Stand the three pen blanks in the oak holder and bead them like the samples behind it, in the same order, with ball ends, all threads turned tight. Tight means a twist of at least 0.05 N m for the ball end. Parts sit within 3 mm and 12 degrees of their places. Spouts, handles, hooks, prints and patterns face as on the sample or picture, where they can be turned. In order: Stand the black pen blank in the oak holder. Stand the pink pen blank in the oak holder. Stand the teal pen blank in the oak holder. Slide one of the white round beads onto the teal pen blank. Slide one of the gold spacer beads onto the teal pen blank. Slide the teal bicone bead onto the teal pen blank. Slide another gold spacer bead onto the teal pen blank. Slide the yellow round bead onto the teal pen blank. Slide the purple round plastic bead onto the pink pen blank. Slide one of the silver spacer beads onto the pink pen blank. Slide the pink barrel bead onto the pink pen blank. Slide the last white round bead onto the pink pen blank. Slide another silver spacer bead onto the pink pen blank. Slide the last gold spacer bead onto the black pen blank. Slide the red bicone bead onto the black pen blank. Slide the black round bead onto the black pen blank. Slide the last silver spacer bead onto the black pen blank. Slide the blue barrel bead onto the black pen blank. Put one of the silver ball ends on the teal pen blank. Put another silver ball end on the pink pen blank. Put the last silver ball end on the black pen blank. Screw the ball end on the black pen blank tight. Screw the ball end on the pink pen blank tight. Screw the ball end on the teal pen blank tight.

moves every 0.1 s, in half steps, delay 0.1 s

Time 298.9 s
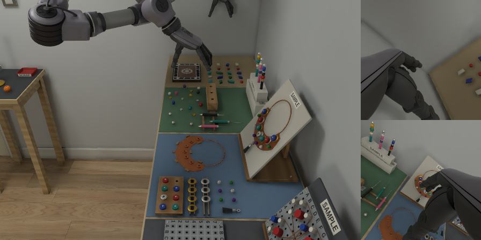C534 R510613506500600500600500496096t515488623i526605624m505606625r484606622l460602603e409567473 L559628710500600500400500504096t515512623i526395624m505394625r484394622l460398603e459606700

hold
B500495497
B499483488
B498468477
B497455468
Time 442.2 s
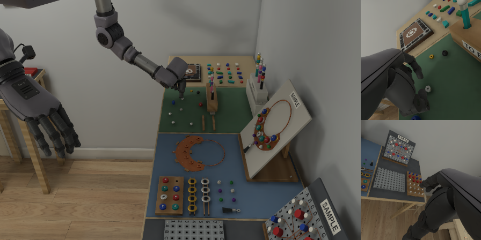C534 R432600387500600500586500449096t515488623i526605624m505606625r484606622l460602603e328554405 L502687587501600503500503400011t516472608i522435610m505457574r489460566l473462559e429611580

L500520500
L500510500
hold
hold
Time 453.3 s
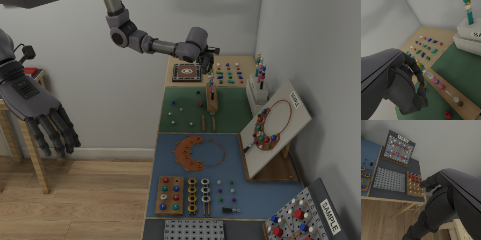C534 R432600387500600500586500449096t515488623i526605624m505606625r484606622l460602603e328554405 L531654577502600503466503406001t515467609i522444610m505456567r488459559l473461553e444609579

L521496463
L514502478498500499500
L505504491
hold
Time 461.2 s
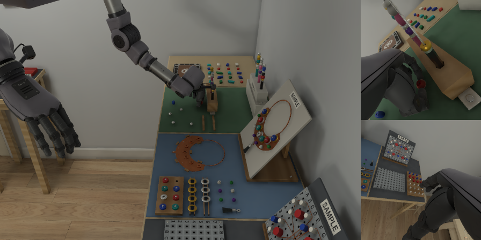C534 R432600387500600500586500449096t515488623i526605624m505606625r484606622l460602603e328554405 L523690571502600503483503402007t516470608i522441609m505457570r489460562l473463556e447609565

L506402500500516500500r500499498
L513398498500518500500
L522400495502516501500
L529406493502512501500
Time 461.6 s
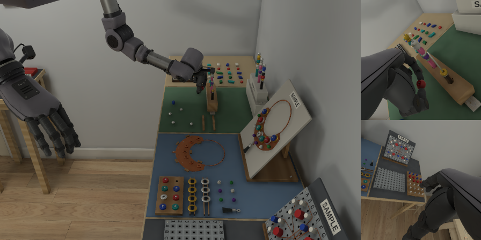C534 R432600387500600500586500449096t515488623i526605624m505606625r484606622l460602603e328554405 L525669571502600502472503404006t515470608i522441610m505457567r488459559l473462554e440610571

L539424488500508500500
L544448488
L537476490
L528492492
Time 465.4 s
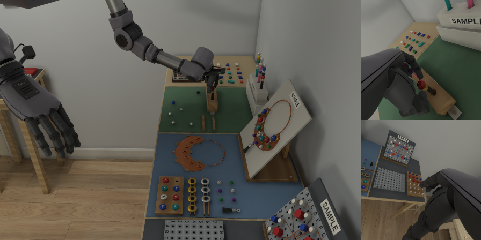C534 R432600387500600500586500449096t515488623i526605624m505606625r484606622l460602603e328554405 L536671567502600503466503406014t515474608i523434610m505457571r489460563l473462557e450608567

hold
L500498500
L499488502
L496472502
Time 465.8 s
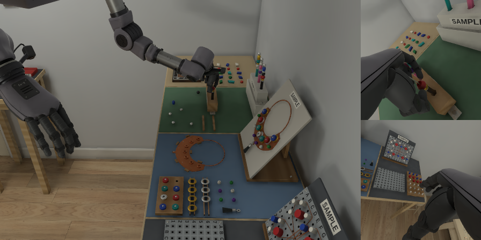C534 R432600387500600500586500449096t515488623i526605624m505606625r484606622l460602603e328554405 L536670567502600503466503406013t516473608i523434610m505457574r489460566l473462559e450608567

L479456506
L461448515
L446456533
L440470549
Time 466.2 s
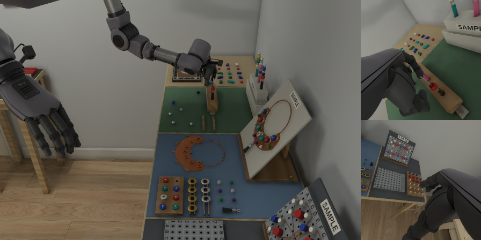C534 R432600387500600500586500449096t515488623i526605624m505606625r484606622l460602603e328554405 L532661569502600503466503406013t516473608i523434610m505457574r489460566l473462559e445609571

L435496565500492503500
L437520575500486503500
L449540580500482500500
L463556578500480500500
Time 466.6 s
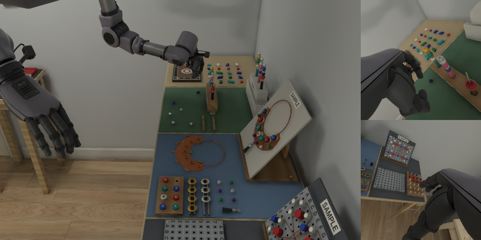C534 R432600387500600500586500449096t515488623i526605624m505606625r484606622l460602603e328554405 L520659580501600503470503405013t516473608i523434610m505457574r489460566l473462559e433610585

L485570571500484500500
L505574559500490500500
L525568539
L539556522
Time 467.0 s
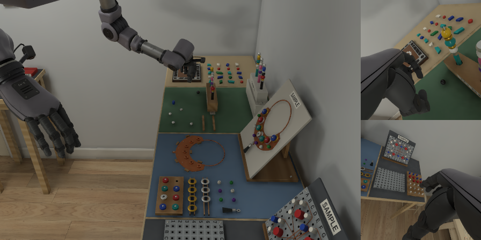C534 R432600387500600500586500449096t515488623i526605624m505606625r484606622l460602603e328554405 L514672596501600503481503402013t516473608i523434610m505457574r489460566l473462559e433608594

L536538510
L526522503
hold
L504502498
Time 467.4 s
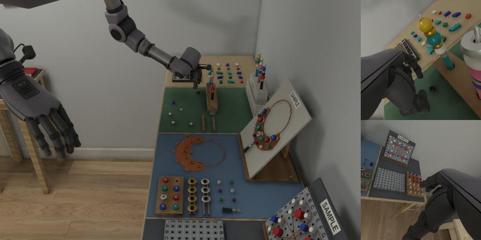C534 R432600387500600500586500449096t515488623i526605624m505606625r484606622l460602603e328554405 L521683601501600503483503402013t516473608i523434610m505457574r489460566l473462559e441608591

hold
L500500500
hold
hold
L500512500
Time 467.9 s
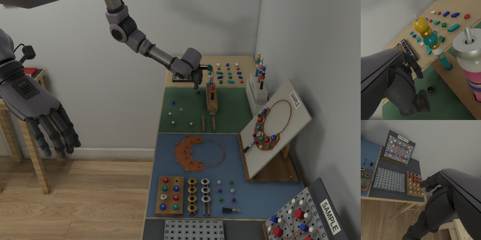C534 R432600387500600500586500449096t515488623i526605624m505606625r484606622l460602603e328554405 L522684601501600503483503402013t516473608i523434610m505457574r489460566l473462559e441608590

L500526500
L500536500
L500538500
L500532500
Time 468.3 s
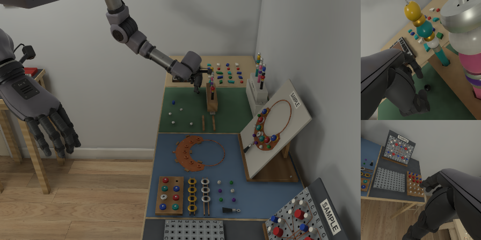C534 R432600387500600500586500449096t515488623i526605624m505606625r484606622l460602603e328554405 L522689601501600503482503402013t516473608i523434610m505457574r489460566l473462559e443608588

L500522500
hold
hold
L500500500
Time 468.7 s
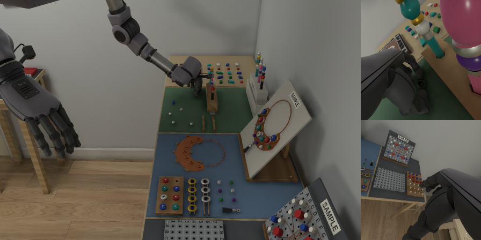C534 R432600387500600500586500449096t515488623i526605624m505606625r484606622l460602603e328554405 L522694601501600503482503402013t516473608i523434610m505457574r489460566l473462559e445608585

hold
Lt500499500i500502499
Lt500496500i500506499
hold
Lt500496500i500505500
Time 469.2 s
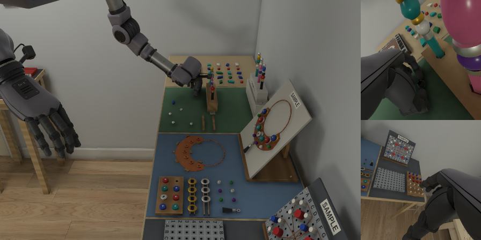C534 R432600387500600500586500449096t515488623i526605624m505606625r484606622l460602603e328554405 L522694601501600503482503402011t516472608i522436609m505457574r489460566l473462559e445608585

Li500504500
Lt500498500i500504500
Lt500502500i500501500
Lt500499499i500502499m500500499r500500499l500500499
L500498500m500500497r500500497l500500497
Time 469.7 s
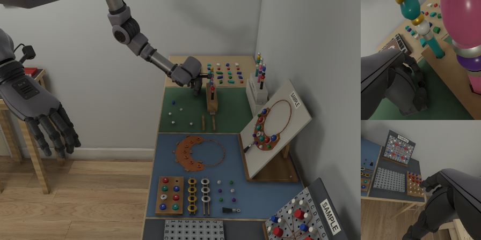C534 R432600387500600500586500449096t515488623i526605624m505606625r484606622l460602603e328554405 L522694601501600503482503402005t515470609i522442610m505457574r489460566l473462559e445608585

L500488500t501495499i500503499
L500470500i500503499m500500497r500500497
L501444498500504500500m500500497r500500497l500500498
L504424495500510500500t500497499i499504499m500500497
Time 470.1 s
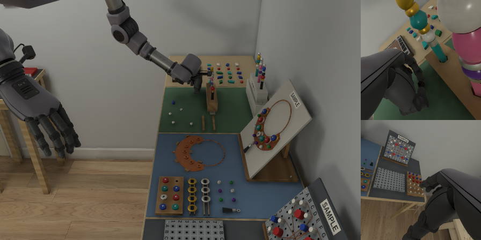C534 R432600387500600500586500449096t515488623i526605624m505606625r484606622l460602603e328554405 L522689601501600503482503402003t516468608i522442610m505457570r489460562l473462556e443608587

L506412490502518501500m500500497r500499498l500499498
L508410481502522501500m500499498r500499498
L514412468500526500500
L520420457500528500500
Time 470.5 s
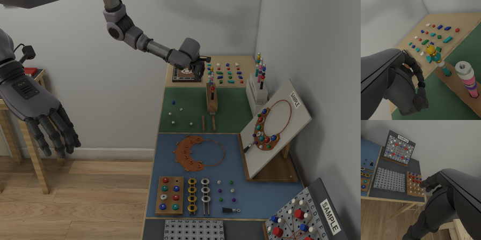C534 R432600387500600500586500449096t515488623i526605624m505606625r484606622l460602603e328554405 L523670598502600503469503405004t515468608i522443610m505456567r488459559l473461554e438607595

L528428442500530500500
L531442432500530500500
L533458423500528500500
L535472422500526500500
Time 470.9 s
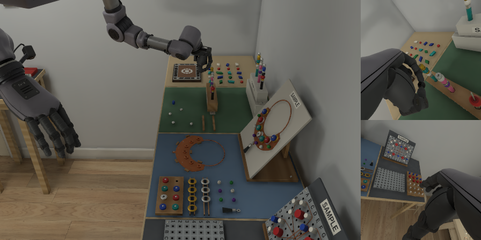C534 R432600387500600500586500449096t515488623i526605624m505606625r484606622l460602603e328554405 L529655584502600503448504414004t515468608i522443610m505456567r488459559l473461554e438608592

L532484428500520500500
L525494443500514500500
L518500457500508500500
L511502475500504500500
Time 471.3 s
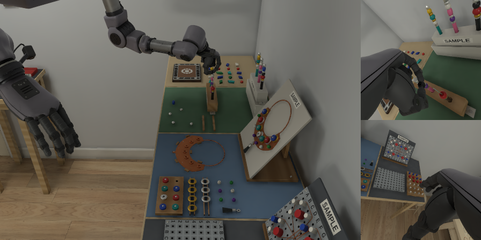C534 R432600387500600500586500449096t515488623i526605624m505606625r484606622l460602603e328554405 L535652570502600503437504422004t515468608i522443610m505456567r488459559l473461554e441610579

L505502488498502499500
hold
hold
hold
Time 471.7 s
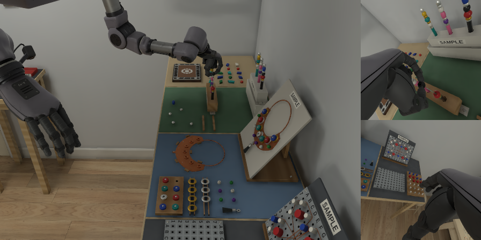C534 R432600387500600500586500449096t515488623i526605624m505606625r484606622l460602603e328554405 L536653568503600502436503423004t515468608i522443610m505456567r488459559l473461554e442610576

L500508500
L501514498
L501516498
L501516498
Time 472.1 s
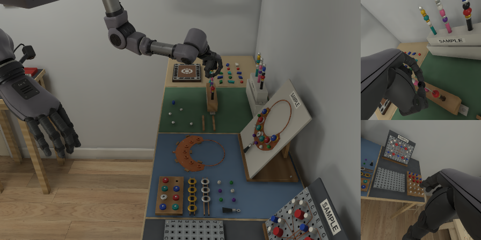C534 R432600387500600500586500449096t515488623i526605624m505606625r484606622l460602603e328554405 L537655567503600502436503423004t515468608i522443610m505456567r488459559l473461554e442610576

L500520500
L500524500
L499534502
L500542503
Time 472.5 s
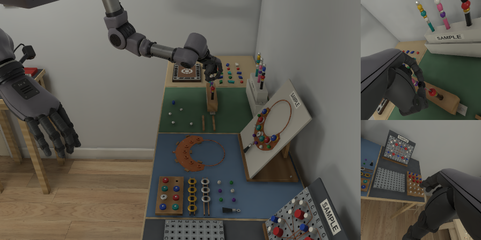C534 R432600387500600500586500449096t515488623i526605624m505606625r484606622l460602603e328554405 L537659567503600502436503423004t515468608i522443610m505456567r488459559l473461554e442610575

L499536502
L500526500
hold
Lt502497499i500504497
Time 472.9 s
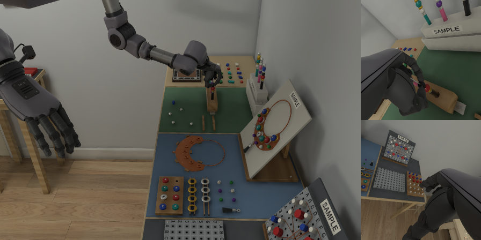C534 R432600387500600500586500449096t515488623i526605624m505606625r484606622l460602603e328554405 L537666568503600502436503423004t515468608i522443610m505456567r488459559l473461554e442610574

L500500500
hold
hold
Lt500498499i500502499
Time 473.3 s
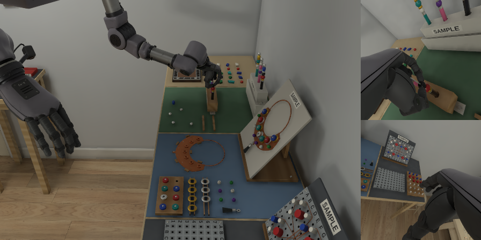C534 R432600387500600500586500449096t515488623i526605624m505606625r484606622l460602603e328554405 L537666568503600502436503423004t516469609i522444609m505456567r488459559l473461554e442610574

Lt500499500i500501500
Lt500501500i500499500
hold
Lt500501500i500499500
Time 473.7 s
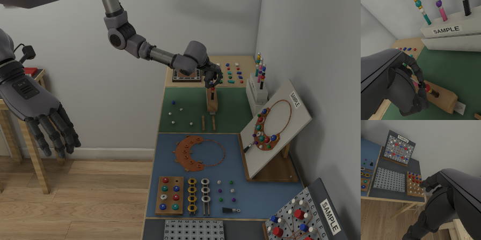C534 R432600387500600500586500449096t515488623i526605624m505606625r484606622l460602603e328554405 L537666568503600502436503423006t516470609i522443609m505456567r488459559l473461554e442610574

Lt500501500i500499500
Lt500505500i500495500
hold
Lt500502500i500495500m500500502r500501502l500501502
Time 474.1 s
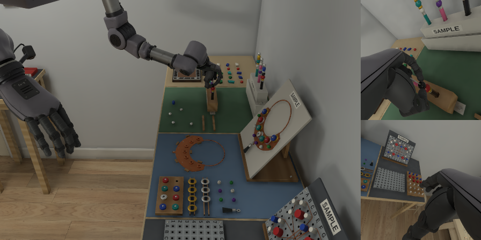C534 R432600387500600500586500449096t515488623i526605624m505606625r484606622l460602603e328554405 L537666568503600502436503423010t516473609i522439609m505456567r488459559l473461554e442610574

Lt500499500m500501505r500501504l500501503
Lt500498499m500501505r500501505l500501504
Lm500500505r500500505l500500503
Lt500499500m500500503r500500503l500500502
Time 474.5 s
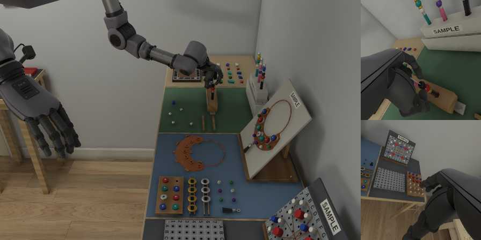C534 R432600387500600500586500449096t515488623i526605624m505606625r484606622l460602603e328554405 L537666568503600502436503423012t516473608i522436609m505457571r489460563l473462557e442610574

L500498500t500499500r500500502
L500494500l500500501
L500484500
L493476499500504500500
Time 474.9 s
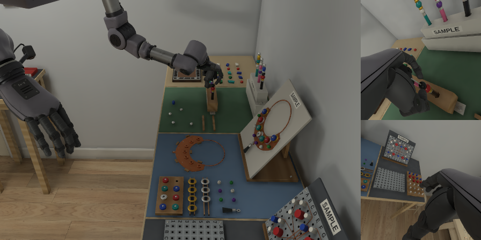C534 R432600387500600500586500449096t515488623i526605624m505606625r484606622l460602603e328554405 L537665568503600502436503423011t516472608i522436609m505457574r489460566l473462559e442610574

L477470499500512500500
L456474499502520501500
L439486495500528500500
L430500493500532500500
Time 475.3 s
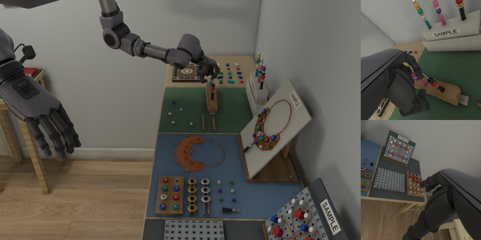C534 R432600387500600500586500449096t515488623i526605624m505606625r484606622l460602603e328554405 L530660567503600502428504431011t516472608i522436609m505457574r489460566l473462559e436610578

L434512494500534500500
L440518494499536502500
L443524493499536502500
L445528493500536500500
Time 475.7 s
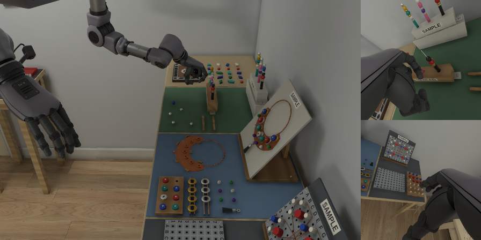C534 R432600387500600500586500449096t515488623i526605624m505606625r484606622l460602603e328554405 L516662566503600501412503452011t516472608i522436609m505457574r489460566l473462559e419610584

L448532493498536499500
L453538494498536499500
L454546493499536502500
L462554492499534502500
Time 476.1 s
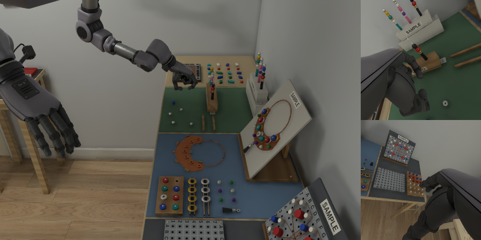C534 R432600387500600500586500449096t515488623i526605624m505606625r484606622l460602603e328554405 L505670565504600501403504478011t516472608i522436609m505457574r489460566l473462559e406607589

L480558493498530499500
L495554496498522499500
L505540497500514500500
L508522499500508500500
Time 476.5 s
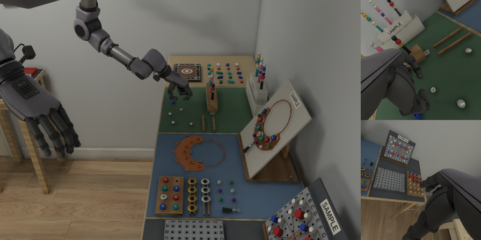C534 R432600387500600500586500449096t515488623i526605624m505606625r484606622l460602603e328554405 L501681563503600500400503496011t516472608i522436609m505457574r489460566l473462559e404606591

hold
L502502501
hold
hold
hold
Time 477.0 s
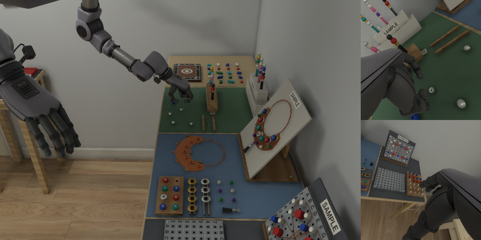C534 R432600387500600500586500449096t515488623i526605624m505606625r484606622l460602603e328554405 L502684563503600500400503500011t516472608i522436609m505457574r489460566l473462559e406606591

L500512500
L501526498
L501534498
L500538500
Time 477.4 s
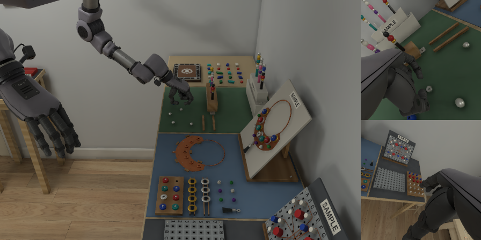C534 R432600387500600500586500449096t515488623i526605624m505606625r484606622l460602603e328554405 L502687563503600500400503500011t516472608i522436609m505457574r489460566l473462559e407607590

L499532502
L500522500
hold
hold
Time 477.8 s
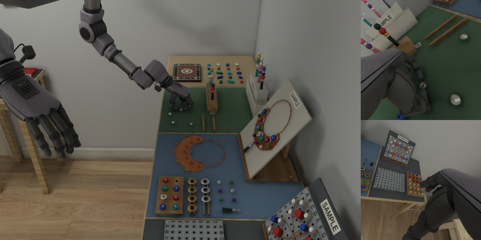C534 R432600387500600500586500449096t515488623i526605624m505606625r484606622l460602603e328554405 L502693563503600499400503500011t516472608i522436609m505457574r489460566l473462559e409608589

L500500500
hold
Lt500499500i500502500
Lt500495500i500505500
hold
Li500505500
Lt500498500i500505500
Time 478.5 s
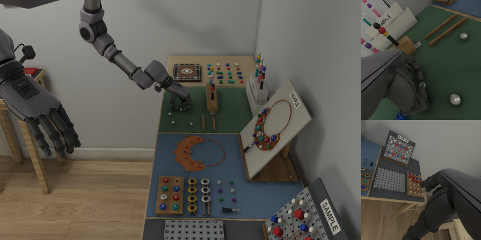C534 R432600387500600500586500449096t515488623i526605624m505606625r484606622l460602603e328554405 L502694563503600500400503500007t516470608i522439609m505457574r489460566l473462559e409608588

Lt500498500i500505500
Lt500497500i500505500
Lt500500499i500501499
L499498502t500498498i500502498m500500497r500500497l500500498
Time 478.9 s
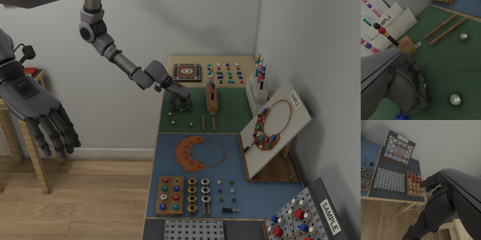C534 R432600387500600500586500449096t515488623i526605624m505606625r484606622l460602603e328554405 L502693563503600499400503500002t516467609i522444610m505457574r489460566l473462559e409608588

L499486502
L502468501t501495499i500504499m500500497r500500497l500500497
L510446503500494500500m500500497r500500497
L520430507500486500500t501496499i500504498m500500497l500500498
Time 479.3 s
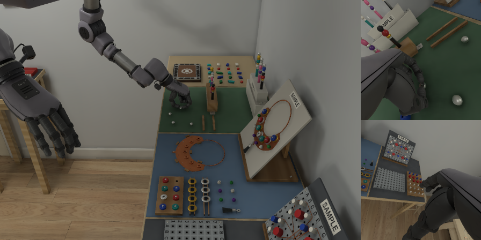C534 R432600387500600500586500449096t515488623i526605624m505606625r484606622l460602603e328554405 L502691563503600500400503500002t515467608i522444609m505457571r489460563l473462558e408607590

L533418510500478500500m500500497r500499497l500500498
L545412512500470500500i500505497
L556412511502466501500
L563416512502466501500m500499499l500499499
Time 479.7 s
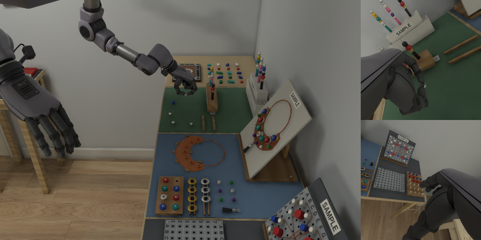C534 R432600387500600500586500449096t515488623i526605624m505606625r484606622l460602603e328554405 L507675565504600499401504487002t515467609i522444610m505457568r489459560l473462555e409607592

L576422512500464500500
L583438510500466500500
L583454504502474501500
L571472502502482501500
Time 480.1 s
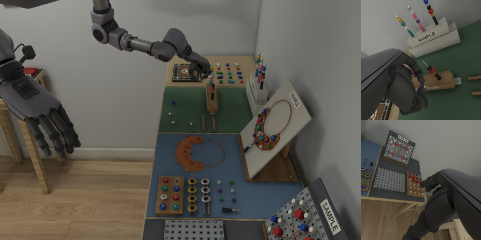C534 R432600387500600500586500449096t515488623i526605624m505606625r484606622l460602603e328554405 L525656568503600500409503459002t515467609i522444610m505456566r488459559l473461554e425609589

L551486501501488498500
L533494499501494498500
L514500499
hold
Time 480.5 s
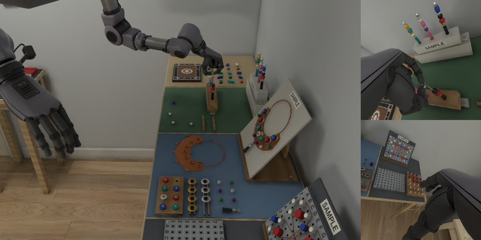C534 R432600387500600500586500449096t515488623i526605624m505606625r484606622l460602603e328554405 L536652568503600501413503450002t515467609i522444610m505456566r488459559l473461554e437609586

hold
hold
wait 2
L500506500
L501514498
